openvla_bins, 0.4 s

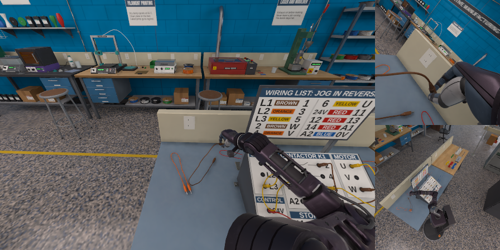R 160 87 647, -14 56 82, -32 -81 49, 1, tips 14 29 104, 13 48 105, 6 37 53, -9 36 47, -19 35 43. Base. Head -43 35. Camera 669, 0 -82 -58

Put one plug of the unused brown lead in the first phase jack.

168 122 85 128 94 173 0 128 128 128 128 128 128 128 128 128 128 128 128 128 128 128 128 128 128 128 128
